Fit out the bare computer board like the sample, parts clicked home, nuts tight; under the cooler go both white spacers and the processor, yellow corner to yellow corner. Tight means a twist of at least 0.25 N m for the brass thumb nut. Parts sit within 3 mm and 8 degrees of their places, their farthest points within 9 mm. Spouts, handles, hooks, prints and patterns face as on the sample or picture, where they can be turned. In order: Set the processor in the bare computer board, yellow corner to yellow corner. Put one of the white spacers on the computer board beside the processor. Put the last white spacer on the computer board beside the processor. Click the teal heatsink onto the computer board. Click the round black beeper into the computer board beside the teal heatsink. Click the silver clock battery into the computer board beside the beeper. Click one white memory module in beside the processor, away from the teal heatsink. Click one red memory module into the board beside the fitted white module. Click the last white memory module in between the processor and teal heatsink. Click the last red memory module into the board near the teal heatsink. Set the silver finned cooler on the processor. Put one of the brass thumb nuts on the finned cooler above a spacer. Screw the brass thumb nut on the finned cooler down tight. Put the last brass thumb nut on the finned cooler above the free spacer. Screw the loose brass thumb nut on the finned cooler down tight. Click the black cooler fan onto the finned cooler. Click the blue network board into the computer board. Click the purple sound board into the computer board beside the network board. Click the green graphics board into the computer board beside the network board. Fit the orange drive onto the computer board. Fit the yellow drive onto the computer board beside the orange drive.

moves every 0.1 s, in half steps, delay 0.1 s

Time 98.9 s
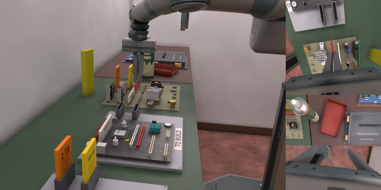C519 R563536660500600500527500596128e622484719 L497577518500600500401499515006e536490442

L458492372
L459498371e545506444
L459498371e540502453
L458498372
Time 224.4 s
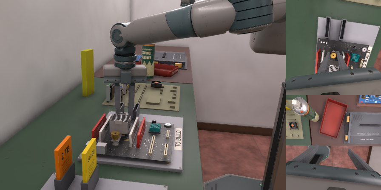C519 R563536660500600500527500596128e622482719 L490590454500600500594500533027e563501415

L504498502498410499500e490496506
L502496501500446500500
hold
hold
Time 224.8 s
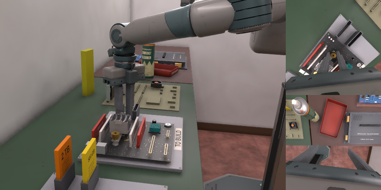C519 R563536660500600500527500596128e622482719 L489590454500600500574500568027e562500415

hold
L504498502500500500473
hold
hold
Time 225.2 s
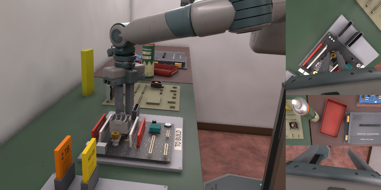C519 R563536660500600500527500596128e622482719 L490590454500600500573500568023e562500415

hold
L502498501500504500500
L502498501500528500500
L502498501500560500500
L502498501500594500500
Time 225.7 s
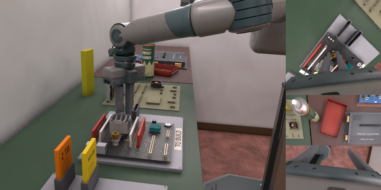C519 R563536660500600500527500596128e622482719 L490590454500600500582500557023e562500415

L502498501500616500500
L502498501500628500500
L502498501500634500500
L502498501500636500500e494496504
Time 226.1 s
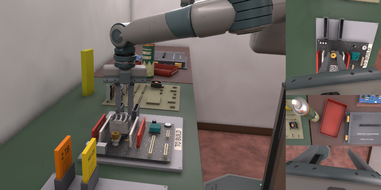C519 R563536660500600500527500596128e622482719 L490590454500600500600500498023e563501415

L502498501500636500500
L502498501500636500500
L502498501500636500500
L502498501500636500500
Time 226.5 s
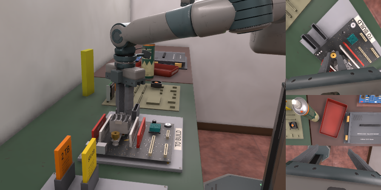C519 R563536660500600500527500596128e622482719 L490590454500600500560500420023e563500415

L502498501500636500500
L502498501500634500500e494494504
L502498501500634500500
L502498501500636500500
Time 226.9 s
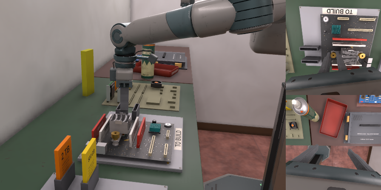C519 R563536660500600500527500596128e622482719 L490590454500600500484500401023e563500415

L502498501500636500500
L504498502500636500500
L504498502500636500500
L504498502500636500500
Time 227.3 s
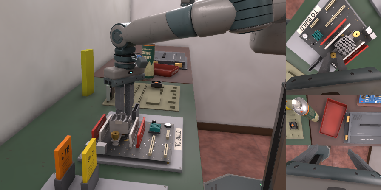C519 R563536660500600500527500596128e622482719 L490590454500600500424500435023e563500415

L502498501500636500500e494494504
L502498501500636500500
L502498501500636500500
L502498501500634500500
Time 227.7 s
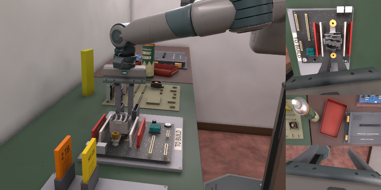C519 R563536660500600500527500596128e622482719 L490590454500600500402500521023e563500415

L502498501500634500500
L502498501500636500500
L502498501500636500500
L502498501500636500500e490496506
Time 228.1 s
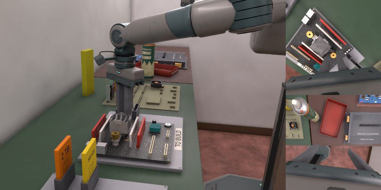C519 R563536660500600500527500596128e622482719 L490590454500600500447500585023e563501415

L502498501500634500500
L502498501500624500500
L502498501500608500500
L502498501500572500500
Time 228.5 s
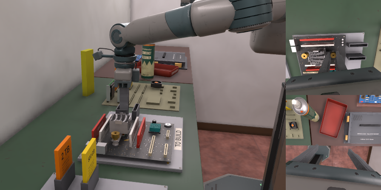C519 R563536660500600500527500596128e622482719 L490590454500600500519500598023e562500415

hold
L502498501500512500500
hold
hold
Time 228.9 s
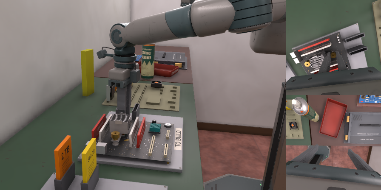C519 R563536660500600500527500596128e622482719 L490590454500600500534500594023e562500415

hold
L502498501500500500510
L502498501500500500505
hold
hold
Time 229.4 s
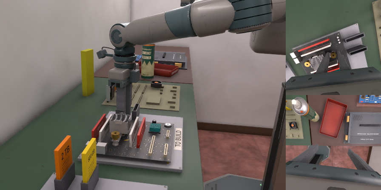C519 R563536660500600500527500596128e622482719 L489590454500600500534500594028e562500416

L504498500500486500500
L504498500500456500500
L504498500500422500500
L502498501500394500500
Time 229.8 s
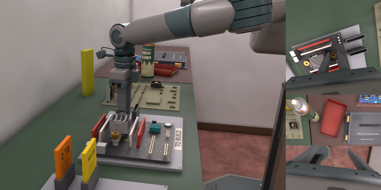C519 R563536660500600500527500596128e622482719 L490590454501600500526500597028e562500415

L502498501500376500500e494496504
L502498501500368500500
L502496501500364500500
L502496501500364500500
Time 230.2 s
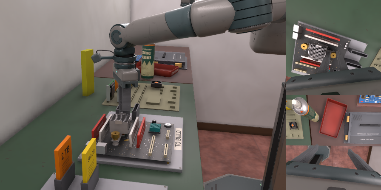C519 R563536660500600500527500596128e622482719 L490590454501600500450500587028e562500415

L502498501500364500500
L502498501500366500500
L502498501500366500500e494498504
L502496501500364500500
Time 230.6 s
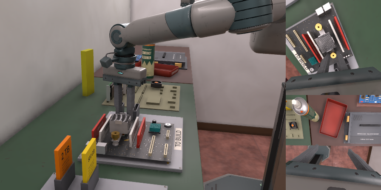C519 R563536660500600500527500596128e622482719 L490590454500600501403500524028e563501415

L504496502500364500500
L504496502500364500500
L502498501500364500500
L502498501500364500500
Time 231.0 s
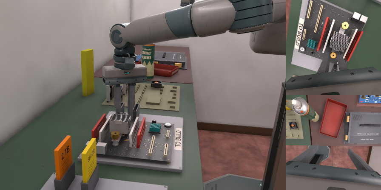C519 R563536660500600500527500596128e622482719 L490590454500600501410501455028e563500415

L502498501500364500500e494496504
L503498499498366499500
L502498501497366501500
L502498501499364502500
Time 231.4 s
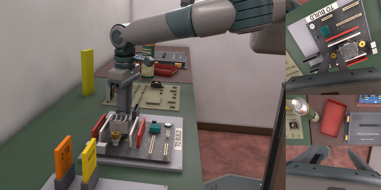C519 R563536660500600500527500596128e622482719 L490590454500600501470501404028e563500415

L502498501499364502500
L503496499500364500500
L503496499500364500500e494496504
L502498501500364500500
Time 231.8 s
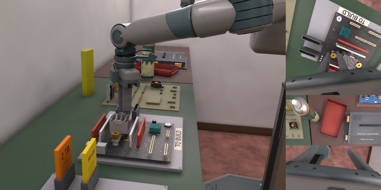C519 R563536660500600500527500596128e622482719 L490590454499600500548500413028e563501415

L502498501500364500500
L504498502500366500500
L504498500500366500500
L503498499500364500500
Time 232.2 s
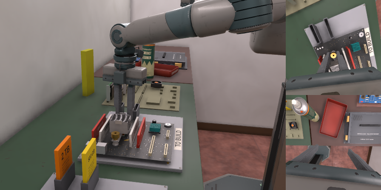C519 R563536660500600500527500596128e622482719 L490590454500600500599500484028e563501415

L502496501500370500500
L502496501500382500500e490496506
L504498502498410499500
L502498501500446500500
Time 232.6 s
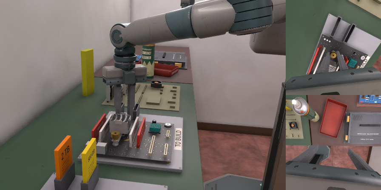C519 R563536660500600500527500596128e622482719 L490590454500600500583500556028e562500415

hold
L503498499500494500500
hold
L502496501500500500472
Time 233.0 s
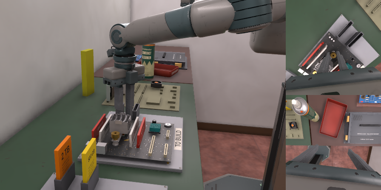C519 R563536660500600500527500596128e622482719 L490590454500600500573500568028e562500415

hold
hold
L502498501
L502498501500504500500
L502498501500528500500
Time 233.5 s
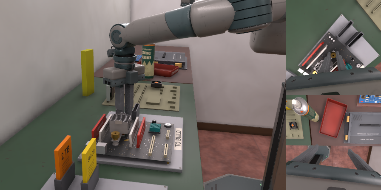C519 R563536660500600500527500596128e622482719 L490590454501600500573500568021e562500416

L502496501500560500500
L502496501500594500500
L502496501500618500500
L502496501500630500500
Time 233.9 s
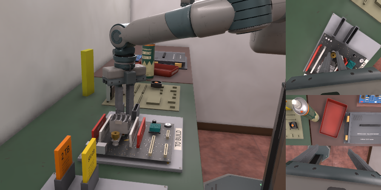C519 R563536660500600500527500596128e622482719 L490590454500600500593500536021e562501415

L502496501500634500500
L502496501500634500500e494496504
L502498501500636500500
L504498502500636500500
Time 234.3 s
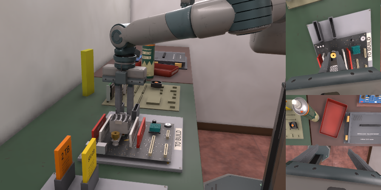C519 R563536660500600500527500596128e622482719 L490590454500600499591500459021e563500415

L504498502500636500500
L504498502500636500500
L504496502500636500500e494496504
L504496502500636500500
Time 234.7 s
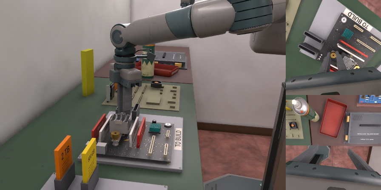C519 R563536660500600500527500596128e622482719 L489590454499600500543500410021e563501415

L504496502500636500500
L504498502500636500500
L504498502501636498500
L504496502501634498500
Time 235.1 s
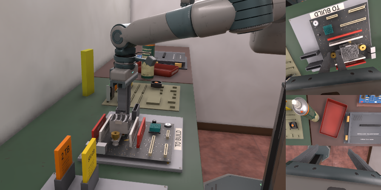C519 R563536660500600500527500596128e622482719 L489590454499600500464500407021e563500415

L504496502500634500500e494496504
L504496500500636500500
L504496500500636500500
L503496499500636500500
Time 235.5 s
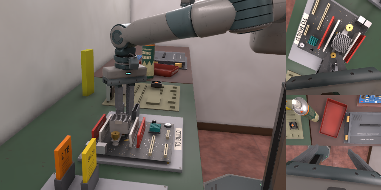C519 R563536660500600500527500596128e622482719 L490590454500600501404500471021e563500415

L503498499500636500500
L503498499500636500500
L502498501500636500500e490496506
L502498501498634499500
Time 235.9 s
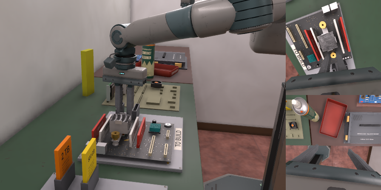C519 R563536660500600500527500596128e622482719 L490590454500600501413500549021e563500415

L502496501498634499500
L502496501500636500500
L503496499500634500500
L503498499500624500500
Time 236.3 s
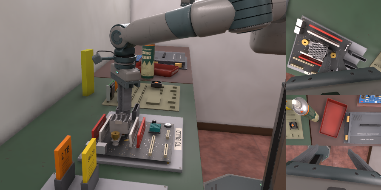C519 R563536660500600500527500596128e622482719 L490590454501600500475500597021e562500415

L503498499500608500500
L502496501500572500500
L502496501500538500500
hold
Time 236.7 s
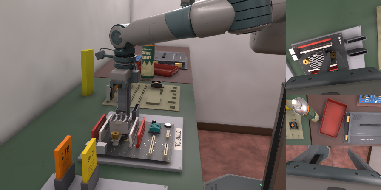C519 R563536660500600500527500596128e622482719 L490590454501600500529500596021e562501415

hold
hold
L502496501500500500510
L502496501500500500506
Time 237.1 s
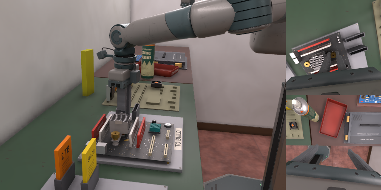C519 R563536660500600500527500596128e622482719 L490590454501600500534500594022e562501415

L502498501500496500500
L504498502500472500500e494494504
L504498502500440500500
L504498502500406500500
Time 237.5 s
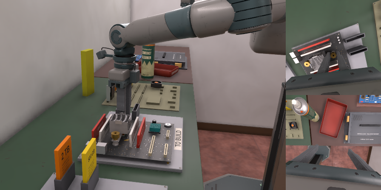C519 R563536660500600500527500596128e622482719 L490590454501600500526500597027e562500416

L502498501500382500500
L503498499500370500500
L503498499500366500500
L503498499500366500500e494498504
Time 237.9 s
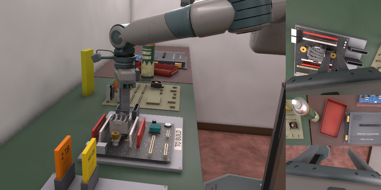C519 R563536660500600500527500596128e622482719 L490590454501600501459500591027e563501415

L502498501500364500500
L502496501500364500500
L502496501500364500500
L502496501500364500500
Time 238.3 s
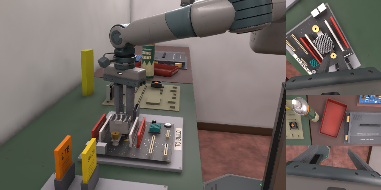C519 R563536660500600500527500596128e622482719 L490590454500600501410500543027e563500415

L502498501500364500500
L504498502500364500500e494496504
L504498502500366500500
L502496501500366500500
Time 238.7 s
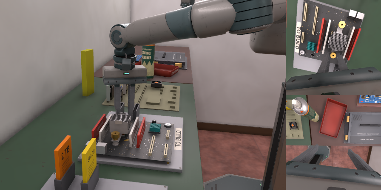C519 R563536660500600500527500596128e622482719 L490590454500600501411500455027e563500415

L502498501500364500500
L502498501500364500500
L502498501498364499500
L502498501498366499500e496498503
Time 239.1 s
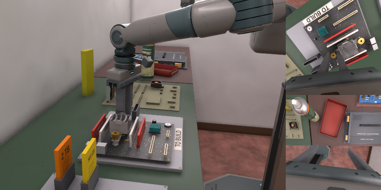C519 R563536660500600500527500596128e622482719 L490590454500600501461501408027e563501415

L502498501499364502500
L503496499499364502500
L503496499500366500500
L503496499500378500500
